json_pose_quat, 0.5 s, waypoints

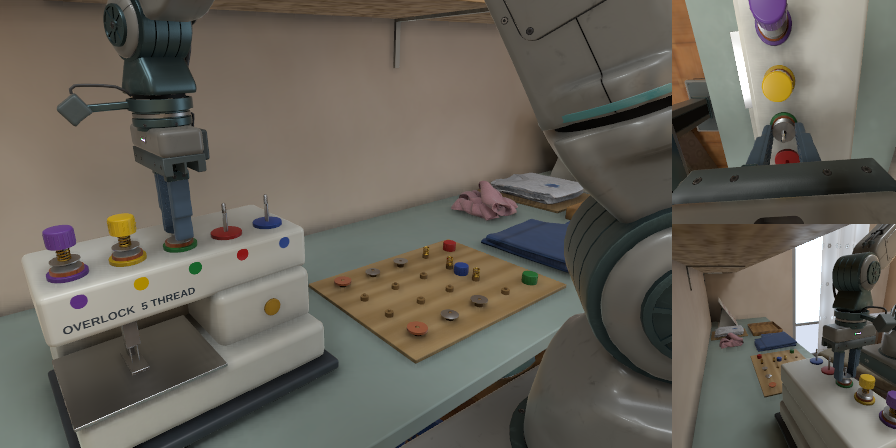R 501 206 233, 0 0 -100, 100 8 0, 29. Base. Camera -44 329 418, 79 -51 -34, -55 -83 -2
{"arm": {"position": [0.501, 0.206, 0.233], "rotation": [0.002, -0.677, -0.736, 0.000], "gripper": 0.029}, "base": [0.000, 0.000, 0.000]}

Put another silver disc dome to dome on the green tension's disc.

{"arm": {"position": [0.501, 0.206, 0.229], "rotation": [0.002, -0.677, -0.736, -0.001], "gripper": 0.040}}
